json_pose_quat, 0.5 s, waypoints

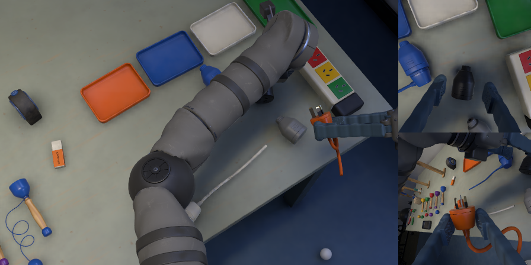R 485 -64 227, 29 83 -48, 45 -56 -70, 34. L 679 -19 89, 25 -3 -97, -13 -99 0, 58. Camera 164 247 1118, 37 -9 -93, -19 -98 2
{"right": {"position": [0.485, -0.064, 0.227], "rotation": [0.450, -0.849, -0.136, -0.240], "gripper": 0.034}, "left": {"position": [0.679, -0.019, 0.089], "rotation": [0.007, 0.990, -0.065, 0.128], "gripper": 0.058}}

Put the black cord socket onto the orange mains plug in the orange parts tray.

{"right": {"gripper": 0.000}, "left": {"position": [0.679, -0.009, 0.082], "rotation": [0.095, 0.986, -0.051, 0.123]}}
